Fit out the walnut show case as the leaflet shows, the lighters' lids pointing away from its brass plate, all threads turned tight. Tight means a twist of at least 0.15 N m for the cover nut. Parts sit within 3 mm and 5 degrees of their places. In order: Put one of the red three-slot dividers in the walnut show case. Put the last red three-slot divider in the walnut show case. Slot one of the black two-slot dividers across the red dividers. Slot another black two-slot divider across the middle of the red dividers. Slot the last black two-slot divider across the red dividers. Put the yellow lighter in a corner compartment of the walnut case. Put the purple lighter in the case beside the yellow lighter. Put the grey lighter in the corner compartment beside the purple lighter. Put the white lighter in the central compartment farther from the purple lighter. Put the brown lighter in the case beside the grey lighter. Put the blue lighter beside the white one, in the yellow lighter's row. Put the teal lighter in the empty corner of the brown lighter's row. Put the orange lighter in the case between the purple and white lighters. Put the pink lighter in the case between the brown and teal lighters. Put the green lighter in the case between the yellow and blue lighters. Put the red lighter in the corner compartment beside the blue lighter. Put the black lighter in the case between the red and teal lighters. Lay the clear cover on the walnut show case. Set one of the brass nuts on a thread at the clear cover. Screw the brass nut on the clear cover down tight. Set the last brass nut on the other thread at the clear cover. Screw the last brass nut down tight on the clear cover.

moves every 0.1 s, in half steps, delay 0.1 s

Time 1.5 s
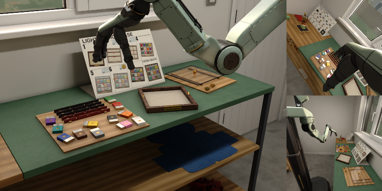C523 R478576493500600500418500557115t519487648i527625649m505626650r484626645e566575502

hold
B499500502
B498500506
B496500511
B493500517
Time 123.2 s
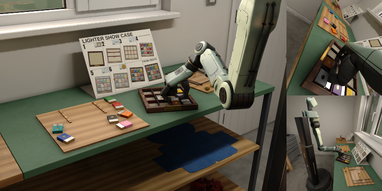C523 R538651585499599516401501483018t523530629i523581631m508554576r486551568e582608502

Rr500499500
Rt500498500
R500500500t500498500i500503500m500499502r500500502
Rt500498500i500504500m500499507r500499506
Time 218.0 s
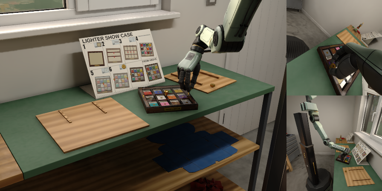C523 R556641602500600500430500429016t520538648i531573650m508572650r487552567e580569543

Rt500508498
R500498500m500496498
Rt500507498
R500504500i500497499
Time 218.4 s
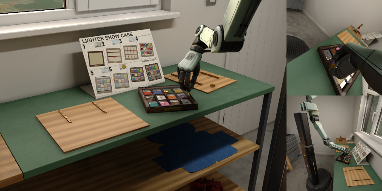C523 R556641602500600500430500428016t519537648i531573650m508573650r487552567e580569543

R500508500500502500500
R498508500t501509498i499496499
R500506502t501510497m500495498
R500504500t501511497
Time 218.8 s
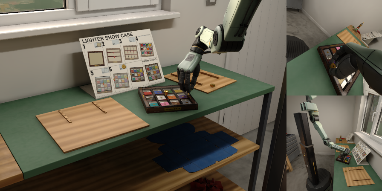C523 R556643602500600500430500429016t520538648i531573650m508573650r487552567e580569544

R500504500i499494498m500494498
R500506500
R500506500
hold
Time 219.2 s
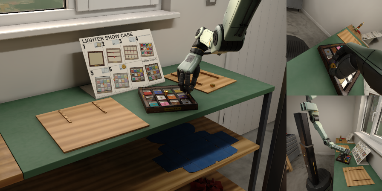C523 R556644602500600500430500429016t520538648i531573650m508572650r487552567e580568544

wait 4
R500502502
hold
hold
R500502502500536500500
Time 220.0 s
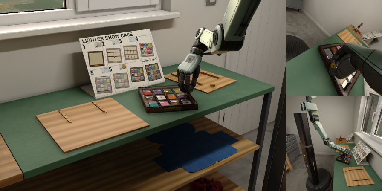C523 R556644602500600500430500429016t520538648i531573650m508573650r487552567e580568544

R500502502500574500500
R502500500502588500500
R500500500502590502500
R500500500502590502500
